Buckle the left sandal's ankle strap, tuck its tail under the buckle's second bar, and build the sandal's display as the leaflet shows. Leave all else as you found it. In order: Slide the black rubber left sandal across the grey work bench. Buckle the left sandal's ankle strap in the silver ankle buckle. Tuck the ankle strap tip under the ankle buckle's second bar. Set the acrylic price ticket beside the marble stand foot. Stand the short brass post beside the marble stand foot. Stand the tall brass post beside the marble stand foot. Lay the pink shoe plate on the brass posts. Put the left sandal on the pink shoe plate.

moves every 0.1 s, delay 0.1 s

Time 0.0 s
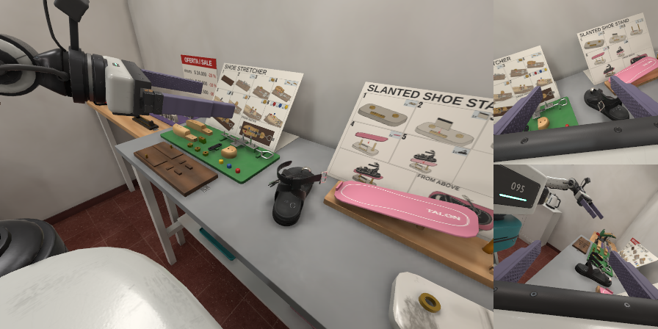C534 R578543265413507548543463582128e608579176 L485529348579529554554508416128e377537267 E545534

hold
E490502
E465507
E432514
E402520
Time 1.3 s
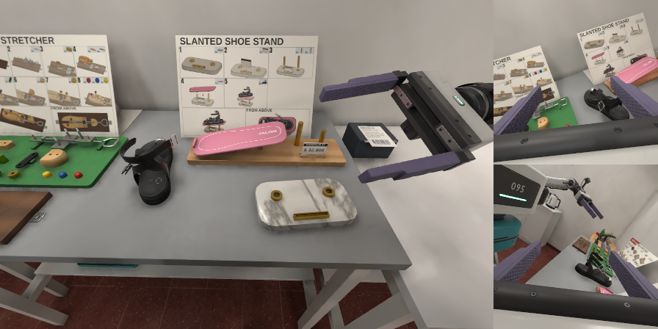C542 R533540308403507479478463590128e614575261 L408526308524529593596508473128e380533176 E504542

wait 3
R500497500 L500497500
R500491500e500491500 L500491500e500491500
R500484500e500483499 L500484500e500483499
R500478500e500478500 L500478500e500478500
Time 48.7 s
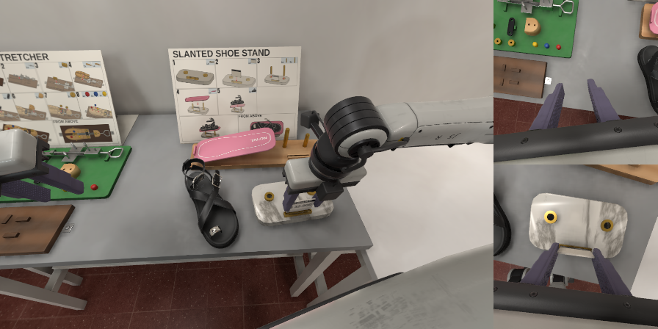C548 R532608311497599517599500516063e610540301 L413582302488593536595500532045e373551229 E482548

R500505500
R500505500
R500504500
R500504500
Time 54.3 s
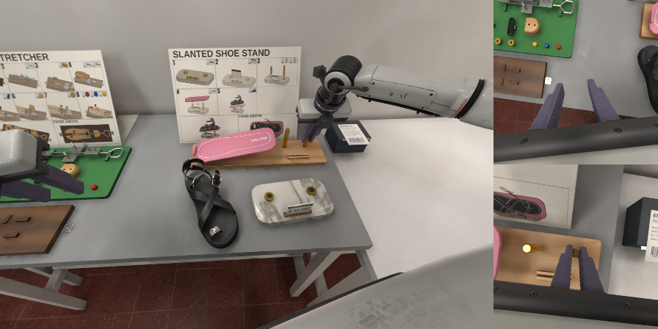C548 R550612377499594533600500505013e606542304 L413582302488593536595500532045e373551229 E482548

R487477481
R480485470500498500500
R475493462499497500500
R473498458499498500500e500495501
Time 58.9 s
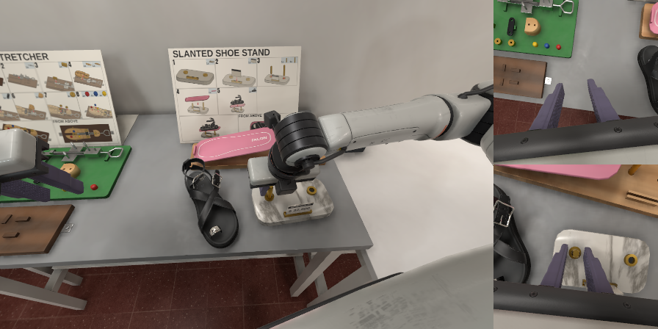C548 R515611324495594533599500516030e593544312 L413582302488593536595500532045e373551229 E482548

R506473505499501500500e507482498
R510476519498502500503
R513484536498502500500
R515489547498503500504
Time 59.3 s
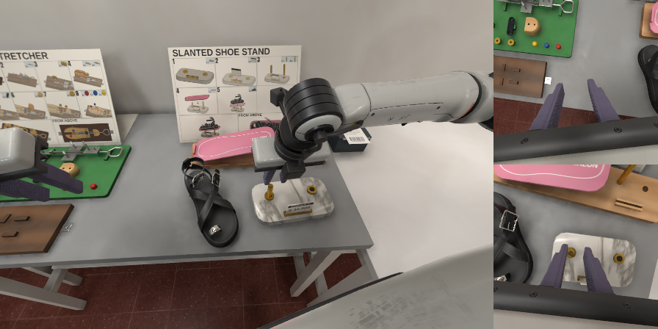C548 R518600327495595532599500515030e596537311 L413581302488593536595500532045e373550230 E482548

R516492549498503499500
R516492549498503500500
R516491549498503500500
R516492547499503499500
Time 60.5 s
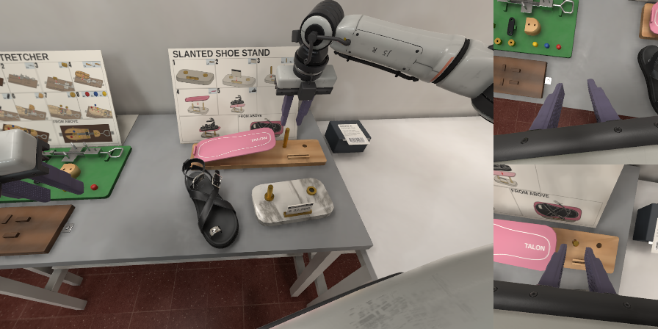C548 R532592372498597526600500505034e594535311 L413582302488593536595500532045e373551229 E482548

hold
R500510503
R500519505
R500525507
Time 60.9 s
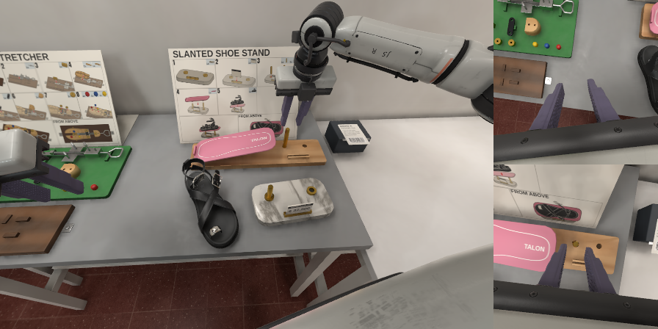C548 R532594372498597526600500505034e594535312 L413582302488593536595500532045e373551229 E482548

R499526507
R499523506
R500516504500500500500
R500508502
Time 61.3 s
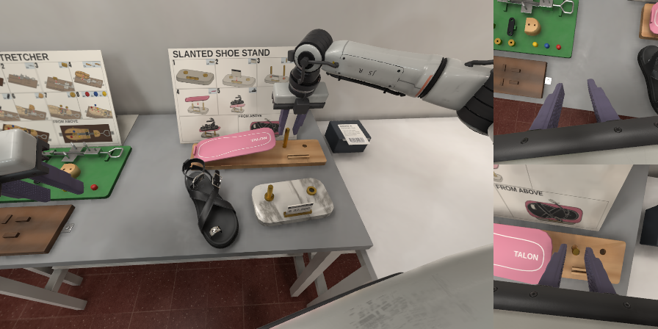C548 R532605375499597526600500505034e593540312 L413582302488593536595500532045e373551229 E482548

hold
hold
R500499500500500500473
hold
hold
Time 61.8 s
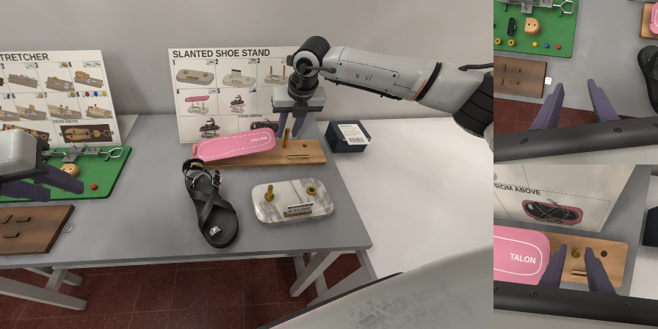C548 R532607376499597526600500505034e592540312 L413582302488593536595500532045e373551229 E482548

R500500500
hold
hold
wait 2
R500491500
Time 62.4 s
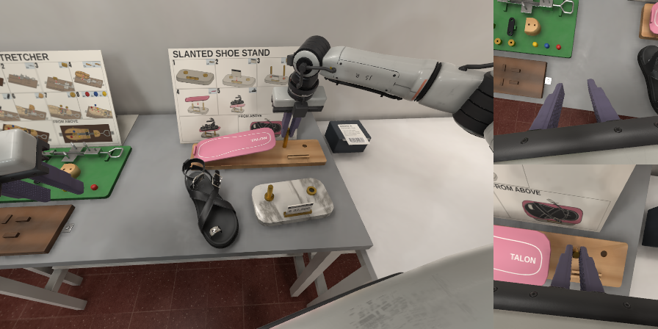C548 R532607376499597526600500505013e592540312 L413582302488593536595500532045e373551229 E482548

R500482499
R502476491
R506476480500499500500
R509484468500498500500
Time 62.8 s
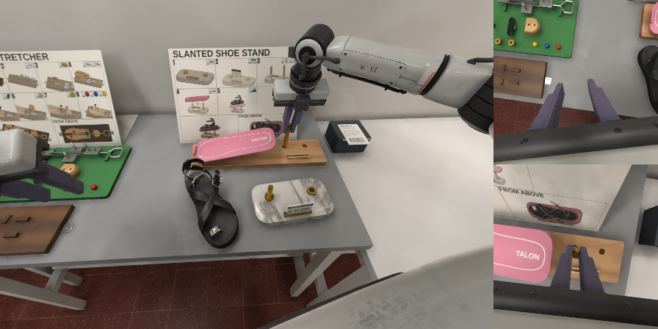C548 R532600374499597526600500505013e594538312 L413582302488593536595500532045e373551229 E482548

R511493458499497500500
R512497454499497500500e527496481
R512498453499497500500
R512498453499496500500
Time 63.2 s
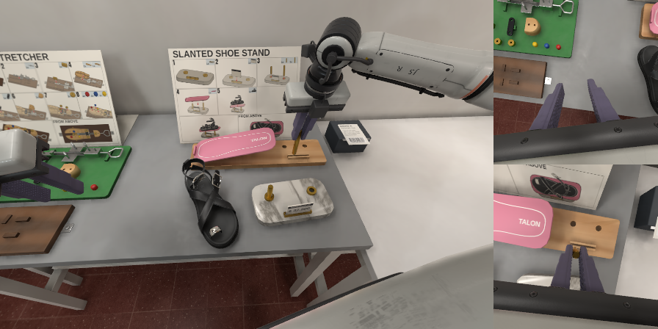C548 R537596357497596526600500509013e605536305 L413582302488593536595500532045e373551229 E482548

R512499453499496500500
R512499455499497500500
R510500460499498499500
R507506473499498499500
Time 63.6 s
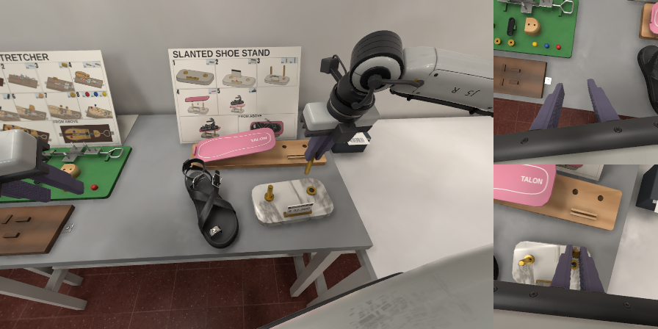C548 R543595337496596526599500515013e616536295 L413582302488593536595500532045e373551229 E482548

R503512486
R501509494
hold
R500500500
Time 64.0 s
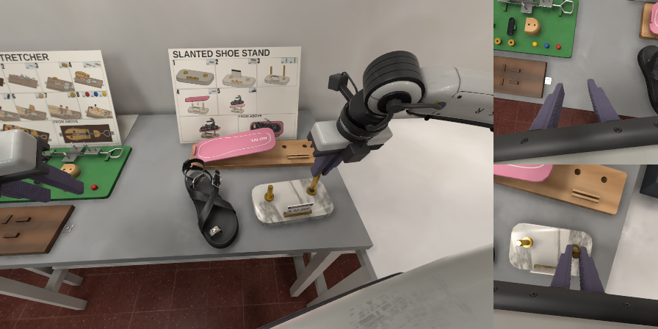C548 R545598329496597526599500516013e619537291 L413582302488593536595500532045e373551229 E482548

hold
hold
R500502500
R500504500
R500505501
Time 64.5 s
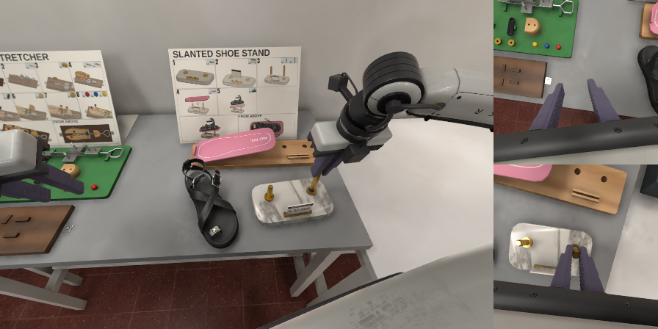C548 R545599329496597525599500516013e619537291 L413582302488593536595500532045e373551229 E482548

R500504500
R500504500
R500505500
R500505500
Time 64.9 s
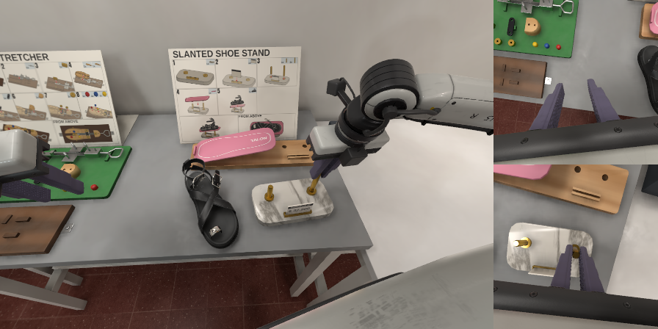C548 R545601329496597525599500517013e619538291 L413582302488593536595500532045e373551229 E482548

R500504500
R500504500
R500504500
R500504500
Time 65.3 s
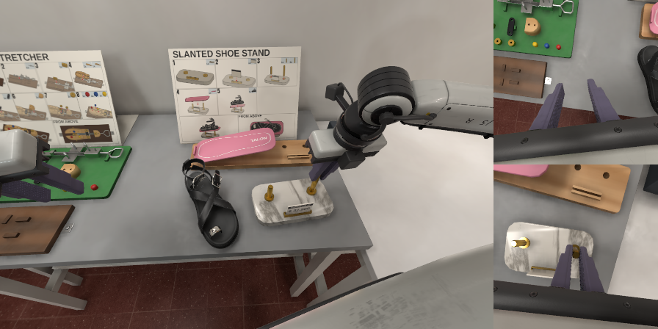C548 R545603329496597525599500516013e620539291 L413582302488593536595500532045e373551229 E482548

R500505500
R500505500
R500504500
hold
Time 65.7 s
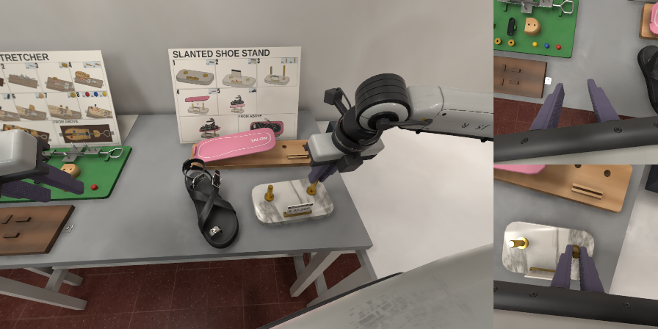C548 R545605329496597525599500516013e620539291 L413582302488593536595500532045e373551229 E482548

hold
hold
R500500500500500500517
hold
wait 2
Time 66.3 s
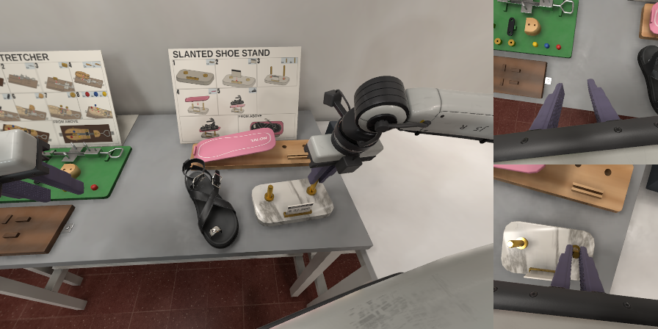C548 R545606329496597525599500516013e620539291 L413582302488593536595500532045e373551229 E482548

hold
hold
R500495499
R501487497
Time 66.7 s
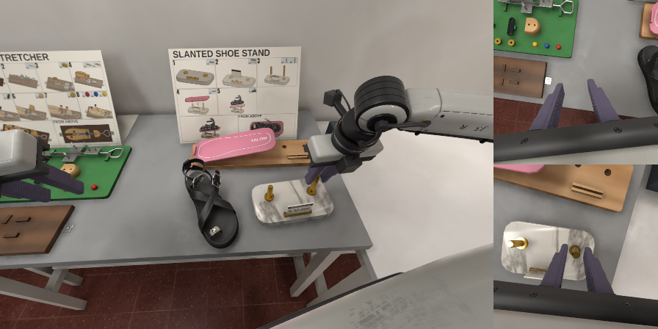C548 R545606329496597525599500516030e620539291 L413582302488593536595500532045e373551229 E482548

R498480496499498500500
R493475499499495500500
R485479507498488499500e488491514 Le500501500
R474491519497479497500e479494524
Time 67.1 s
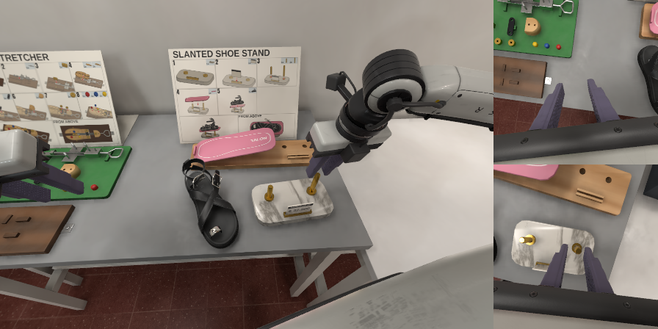C548 R543596328495597524597500522030e619537292 L413582302488593536595500532045e373551229 E482548

R466499527497473497540e471497529
R464502528497472498540
R464501528498472499540
R464501528499472499540
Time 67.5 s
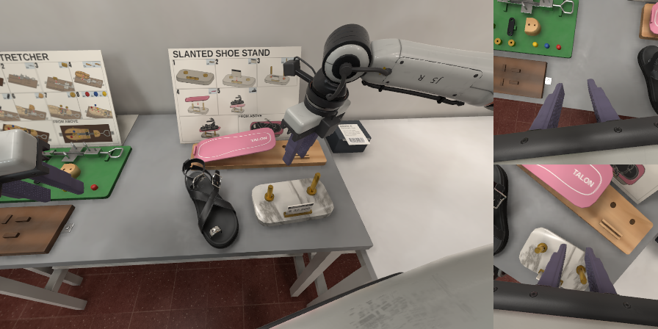C548 R528595339491598516581498559046e607535303 L413582302488593536595500532045e373551229 E482548

R464500529499472500540
R464501529499471501540
R465501529500471501532
R465501528500472501500
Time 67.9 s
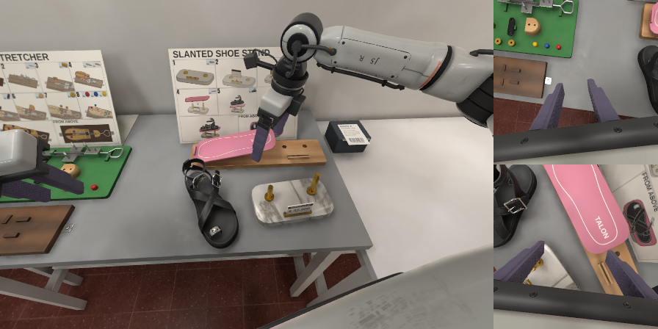C548 R512596352485599508547500588125e591536313 L413582302488593536595500532045e373551229 E482548

R466501527501473502500
R467502527501474503500
R472504523501478503500
R479506518501483502500
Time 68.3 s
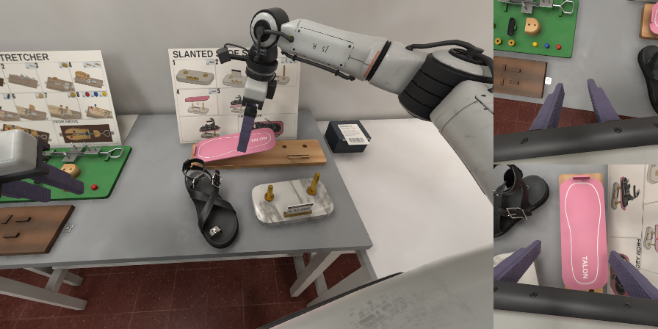C548 R497596364481598500508502600128e572537319 L413582302488593536595500532045e373551229 E482548

R487505511502490501500
R495503504502496501500
R500501501
hold
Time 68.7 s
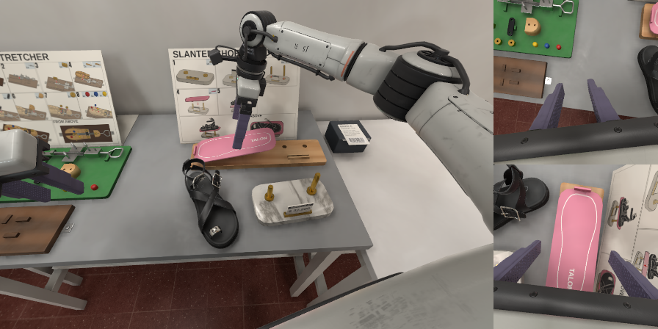C548 R492598367479598499495500600128e563538320 L413582302488593536595500532045e373551229 E482548

hold
R498511500
R496522500
R495528500500499500500
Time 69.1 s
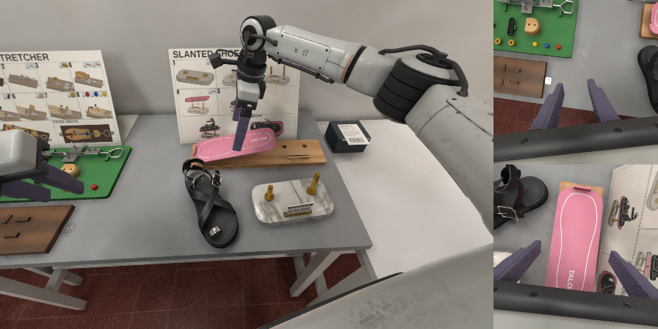C548 R491601368479598499495500600128e563539320 L413582302488593536595500532045e373551229 E482548

R494528500
R495524499500500500500
R496517500
R498509500
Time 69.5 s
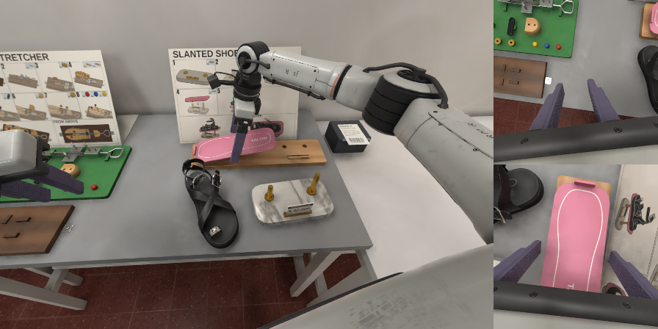C548 R489612367479598498494500600128e561545320 L413582302488593536595500532045e373551229 E482548

hold
hold
R500499501500500500469
hold
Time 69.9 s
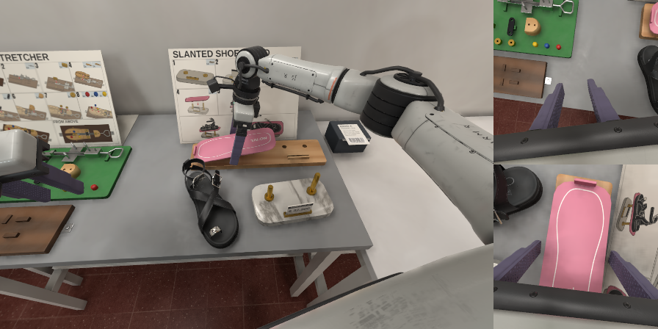C548 R489614367479598499494500600128e560546319 L413582302488593536595500532045e373551229 E482548

R500500500
hold
hold
hold
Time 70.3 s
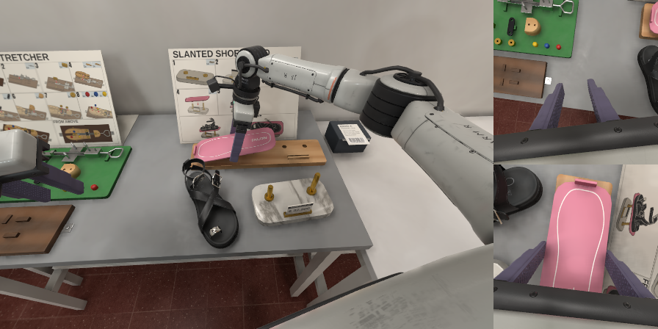C548 R489614367479598498494500600106e560546319 L413582302488593536595500532045e373551229 E482548

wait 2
R500490500
R500479500
R502468498
R505462495
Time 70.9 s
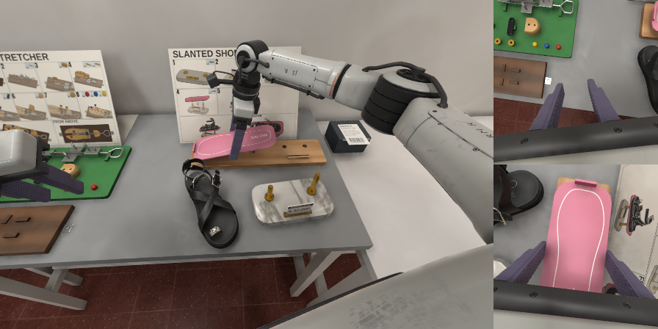C548 R489610367479598498494500600106e560544320 L413582302488593536595500532045e373551229 E482548

R510458489500499500500
R515457483
R521460478499498500500
R525467474
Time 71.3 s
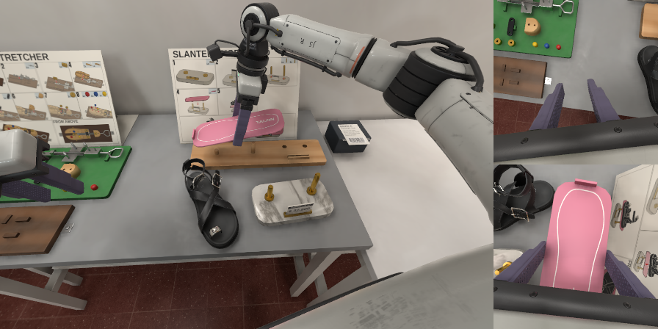C548 R493592363479598499493499600106e568536319 L413582302488593536595500532045e373551229 E482548

R530480469499498500500e539492491
R534492464499497500500e544496487
R536499462499497500500
R535503462499497500500
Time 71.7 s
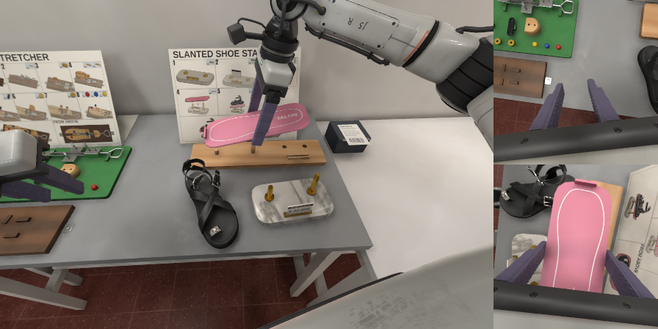C548 R506582350479598499490499600106e585532315 L413582302488593536595500532045e373551229 E482548

R533512464498497499500
R531522467498497499500
R529527470
R526526473499498500500
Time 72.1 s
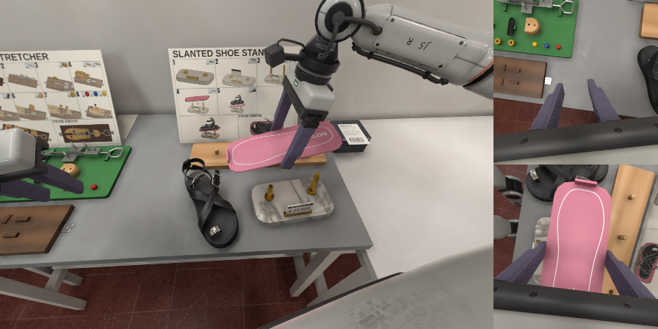C548 R521587334479598498486499599106e603535307 L413582302488593536595500532045e373551229 E482548

R517523481
R508520490
R503511497
R501503499
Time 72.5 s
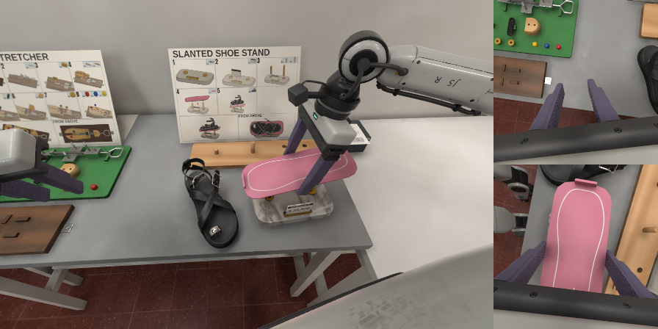C548 R529597326479598497484500599106e612539299 L413582302488593536595500532045e373551229 E482548

hold
hold
hold
R500501501
R500504500
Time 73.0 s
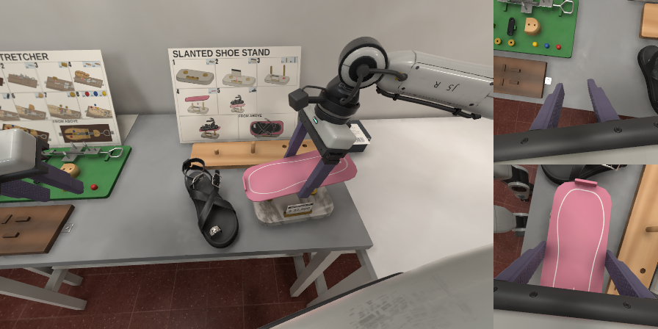C548 R529598325479598496484500599106e612539299 L413582302488593536595500532045e373551229 E482548

R500505500
R500504500
R500504500
R500505500
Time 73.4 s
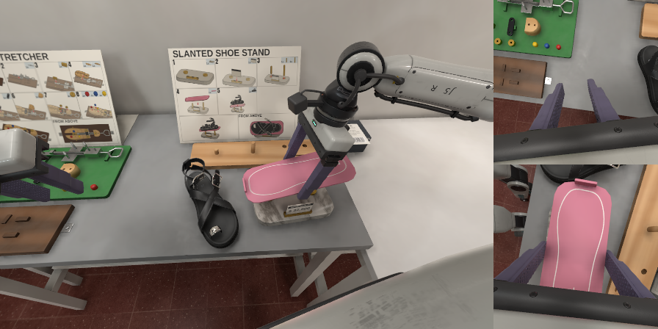C548 R529600326480598496484500599106e612540299 L413582302488593536595500532045e373551229 E482548

R500505500
R500504500
R500504500
R500504500
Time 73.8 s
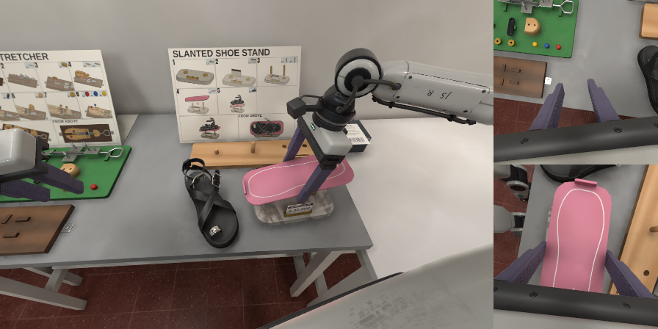C548 R529603326479598496484500599106e612541299 L413582302488593536595500532045e373551229 E482548

hold
hold
hold
R500500500500499500518
hold
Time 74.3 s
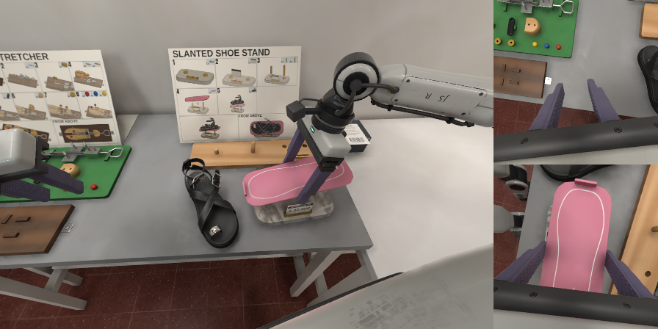C548 R529604326480598496484500599106e612541299 L413582302488593536595500532045e373551229 E482548

R500500500500500500500
hold
hold
hold
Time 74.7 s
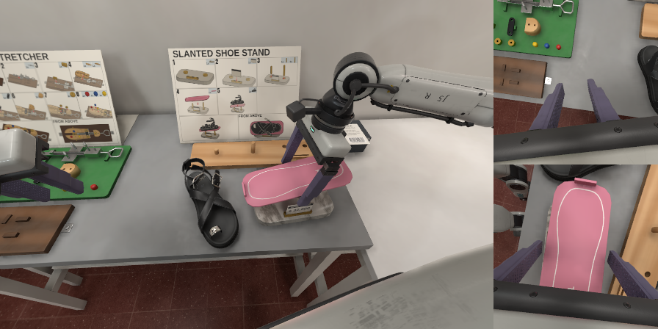C548 R529604326480598496483500599124e612541299 L413582302488593536595500532045e373551230 E482548

R501495500
R503486500
R503477500500501500500
R500470500499504499500e498488503
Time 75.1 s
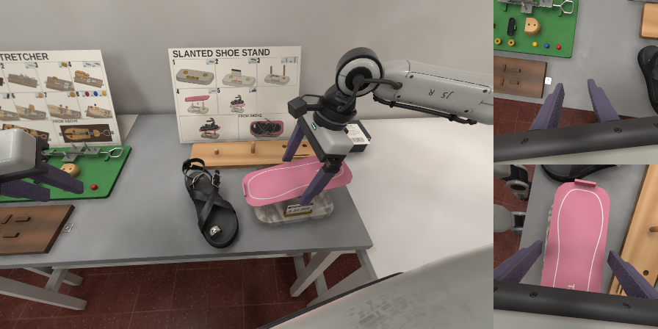C548 R530601326479598496484500599124e613540299 L413582302488593536595500532045e373551229 E482548

R488473498498511497500e487488513
R469483495497520496500e470491524
R457492493496526495484e459492530
R454497492496527494500e452492530
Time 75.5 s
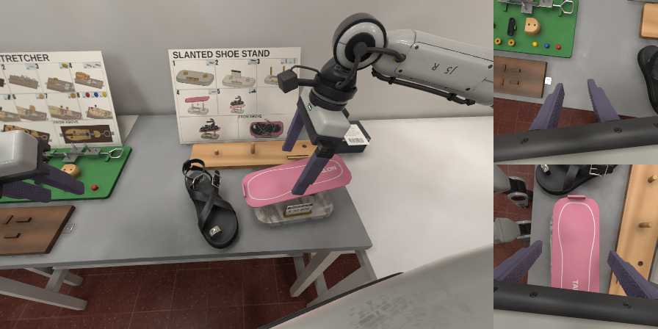C548 R524591325482598497501503600124e606536304 L412582302488593536595500532045e373551229 E482548

R454499492497528494500e451492526
R454500492498528495500
R454500492499528495500
R454500492499529496500
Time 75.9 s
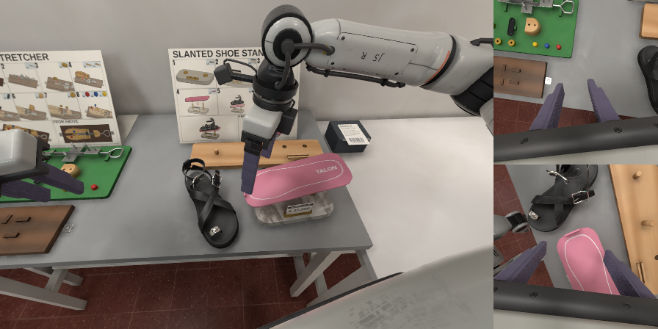C548 R503590321491600498543506590108e584532316 L413582302488593536595500532045e373551230 E482548

R456500493499528496500
R458500493500526496500
R465502494501521497500
R476506496501515498500
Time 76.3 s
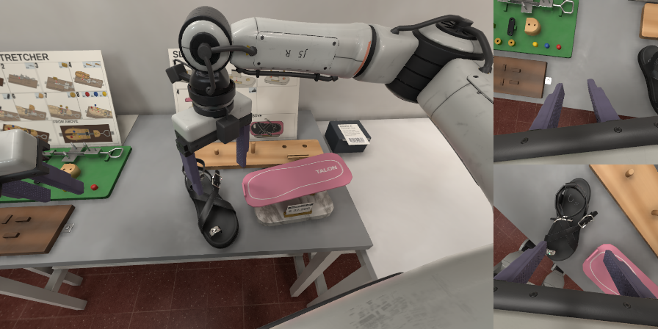C548 R483590317498600499577502564108e559529319 L413582302488593536595500532045e373551229 E482548

R487506498500508499500
R495503499500503501500
hold
hold
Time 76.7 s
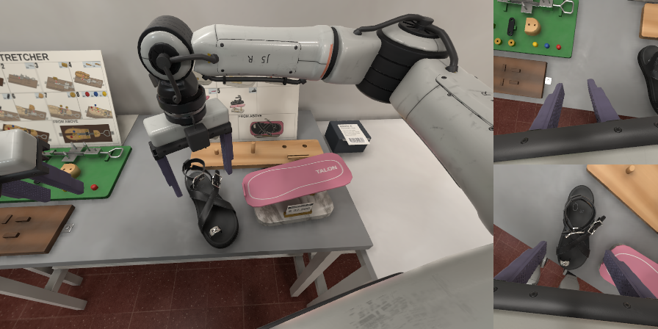C548 R476592316500600499586500552108e551529319 L413582302488593536595500532045e373551229 E482548

hold
R500510500500499500497
R500521500500498500500
R500529500
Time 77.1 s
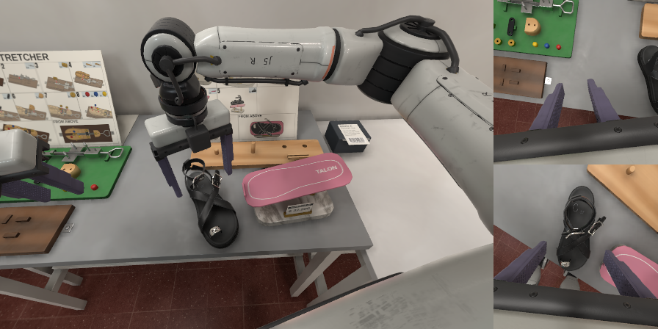C548 R476593316500600500585500552108e552530319 L413582302488593536595500532045e373551229 E482548

R500532500
R500534499
R501534500
R500533500
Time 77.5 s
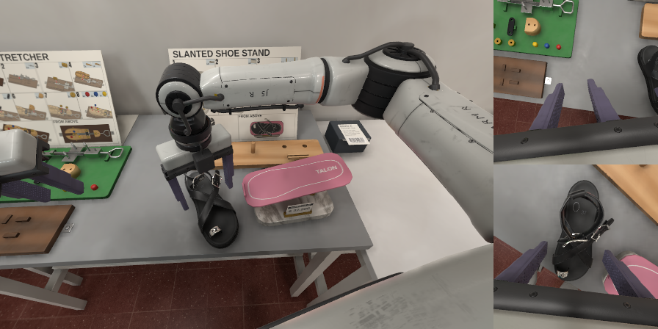C548 R476607316500600500585500553105e551537320 L413582302488593536595500532045e373551229 E482548

R500530500
R500524500
R500517500
R499508500
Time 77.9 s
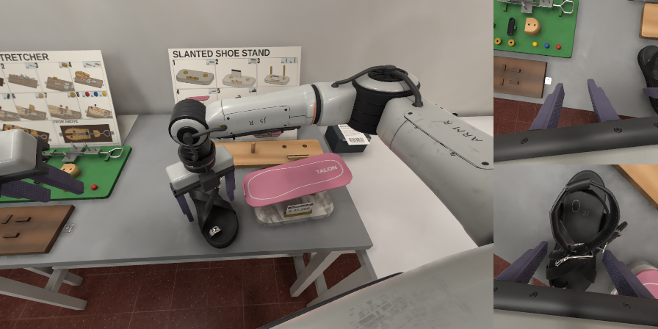C548 R477620316500600499585500553105e551544319 L413582302488593536595500532045e373551229 E482548

R500502500
hold
R500500500500500500460
R500500500500500500460
R500500500500500500460
hold
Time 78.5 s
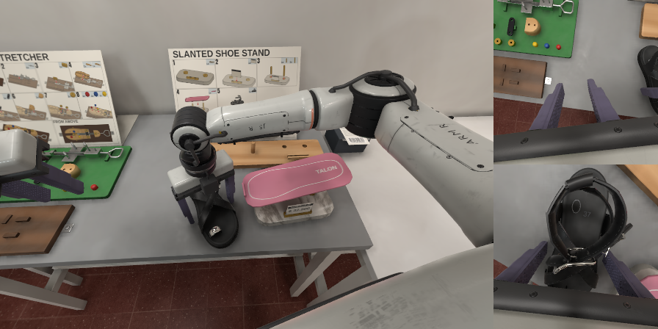C548 R476623316500600500585500553105e551545319 L413582302488593536595500532045e373551229 E482548

R500500500500500500460
hold
hold
hold
R500489500
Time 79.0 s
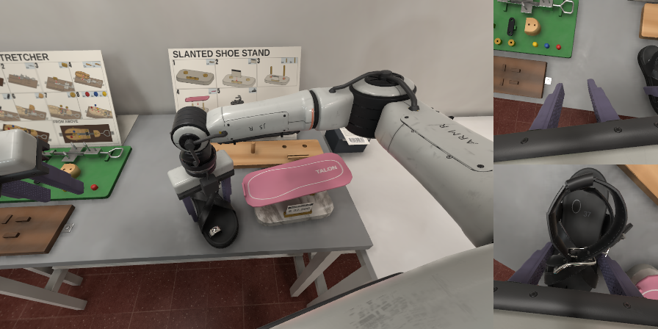C548 R476623316500600500585501553083e551545319 L413582302488593536595500532045e373551229 E482548

R501477500e500486501
R503465501500504499500e504477502
R507456502500509499500e506476501 Le500500501
R513454502500514498500e511478501
